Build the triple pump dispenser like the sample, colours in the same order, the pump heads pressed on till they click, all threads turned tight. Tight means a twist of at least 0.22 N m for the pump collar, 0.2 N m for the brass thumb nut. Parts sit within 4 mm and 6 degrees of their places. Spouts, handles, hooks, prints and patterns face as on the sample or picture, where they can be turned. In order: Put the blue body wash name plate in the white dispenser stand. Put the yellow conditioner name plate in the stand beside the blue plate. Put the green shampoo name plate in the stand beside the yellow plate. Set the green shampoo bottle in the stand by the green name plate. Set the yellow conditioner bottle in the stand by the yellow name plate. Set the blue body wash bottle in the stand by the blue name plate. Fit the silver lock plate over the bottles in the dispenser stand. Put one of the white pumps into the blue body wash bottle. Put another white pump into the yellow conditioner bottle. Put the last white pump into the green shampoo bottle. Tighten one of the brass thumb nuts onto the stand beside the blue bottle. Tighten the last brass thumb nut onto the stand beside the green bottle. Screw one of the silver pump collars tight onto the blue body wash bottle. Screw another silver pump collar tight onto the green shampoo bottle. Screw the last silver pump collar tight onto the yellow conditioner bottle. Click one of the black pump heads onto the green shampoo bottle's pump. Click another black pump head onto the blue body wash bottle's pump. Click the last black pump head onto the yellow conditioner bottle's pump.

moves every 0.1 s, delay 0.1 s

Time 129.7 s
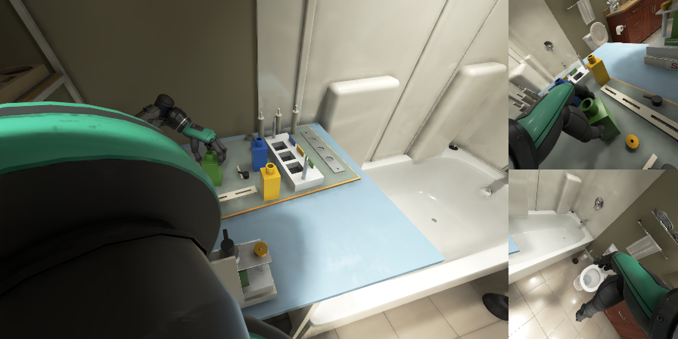C543 R650516218500600499575501566096t515488623i521606624m504606625r487607622l472604602e605531154 L463616382515597479402517507048t515484624i523421625m506422625r490460564l479461557e418569316 E550542

Lr500500497l501499498
Lr500500497l500500498
Lm499509498r500500497l500500498
L500498500
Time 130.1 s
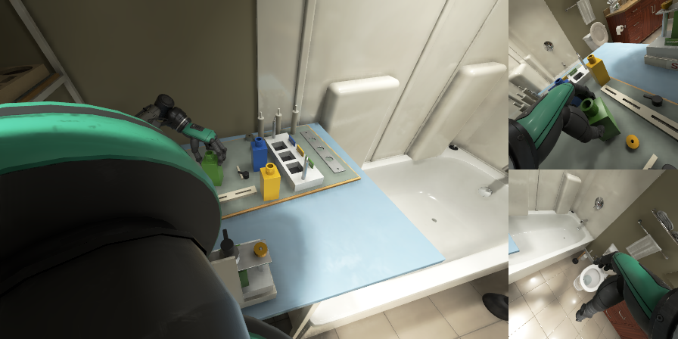C543 R650516218500600499575501566096t515488623i521606624m504606625r487607622l472604602e605531154 L463616382515597479402517507047t515484624i524422625m507423625r490460560l479460554e418569316 E550542

L501489501i499509499r500499498l500499498
L503478504
L510468512501498499500
L518462520501496499500t501482497r500499499l500499499
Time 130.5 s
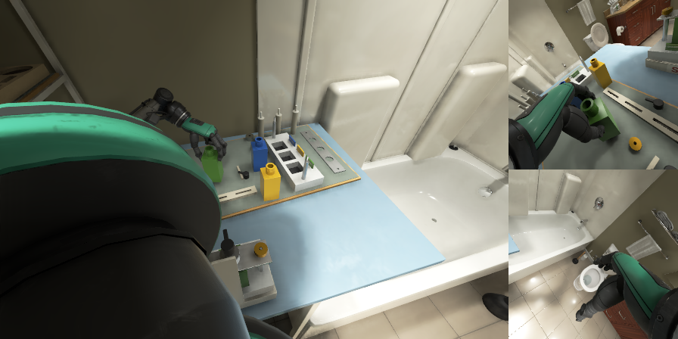C543 R650516218500600499575501566096t515488623i521606624m504606625r487607622l472604602e606531154 L465610383515597480402517506047t515484624i524422625m506423625r490459558l479459552e418568316 E550542

L524463527501495499500e510476523
L527469531501495499500e513470525
L522477527502496499500r499499499e513474522
L516484520502497499500e510480514
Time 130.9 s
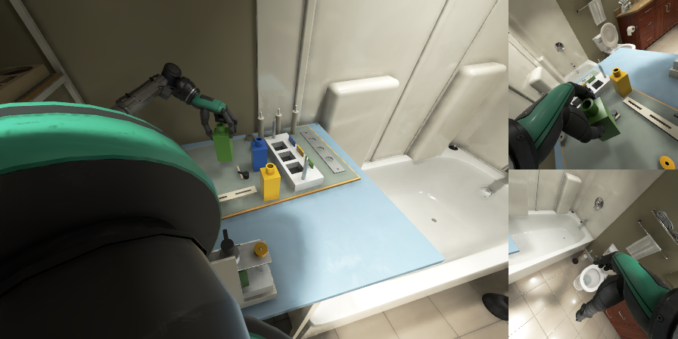C543 R650516218500600499575501566096t515488623i521606624m504606625r487607622l472604602e605531154 L475596395518597482402518500047t515484624i524422625m506423625r490458557l478459551e422559325 E550542

L514488515501497499500e508481511
L514488514501497499500e509481511
L513488515501497499500
L515485516502497499500
